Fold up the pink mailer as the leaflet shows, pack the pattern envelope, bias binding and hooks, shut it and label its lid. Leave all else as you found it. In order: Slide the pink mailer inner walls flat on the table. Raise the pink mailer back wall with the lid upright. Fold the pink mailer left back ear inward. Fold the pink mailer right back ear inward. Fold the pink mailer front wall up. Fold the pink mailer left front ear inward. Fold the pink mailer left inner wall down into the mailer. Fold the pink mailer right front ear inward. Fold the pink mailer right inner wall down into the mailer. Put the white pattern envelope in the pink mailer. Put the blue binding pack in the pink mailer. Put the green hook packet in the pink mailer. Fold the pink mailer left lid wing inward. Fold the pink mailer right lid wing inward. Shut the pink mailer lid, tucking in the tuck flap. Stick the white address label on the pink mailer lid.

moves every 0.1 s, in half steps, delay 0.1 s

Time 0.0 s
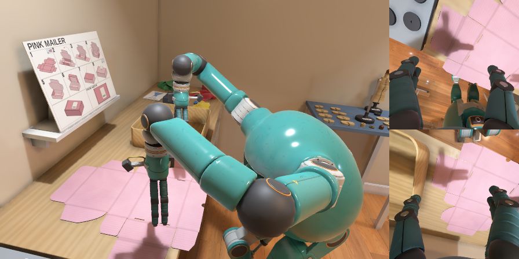C526 R499608479500600500524500403126t500425646i512574647m488574647e513563551 L489619387500600499478501597126t500575645i512426647m488426647e540573334

hold
R500496500 L500496500
R502484501e488506499 L500484500e496504499
R502470501e482502497 L502468501e494498500
R500458500499500502500e485490496 L500456500499500502500e495486503
R500448500e488482492 L500446500e495478505
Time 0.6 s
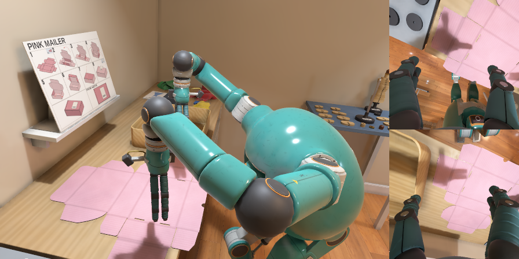C526 R499603479500600500524500403126t500425646i512574647m488574647e511564551 L489614387500600499478501597126t500575645i512426647m488426647e539573334

R500446500e490476493 L500446500e496472507
R500450500e493470494 L500450500e500466506
R500452500e497466495 L502452501e503462505
R502452501e499466496 L502452501e505460505
R502458501499500502500e501468496 L500458500499500502500e505462505
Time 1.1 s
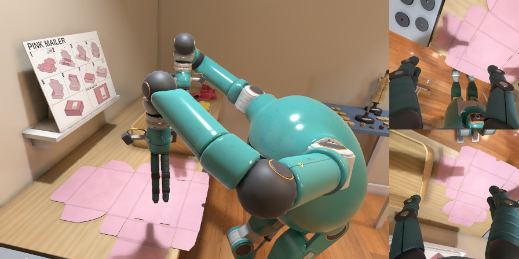C526 R499590479499600500524500403126t500425646i512574647m488574647e509557549 L489601387499600499478500597126t500575645i512426647m488426647e539565336

R500462500e501468496 L500462500e505464505
R500458500e502464494 L500456500e506460508
R500454500e504464495 L500452500e507456510
R500460500e504468495 L500462500e509460511
R500470500501500498500e505472495 L500472500501500498500e509466511
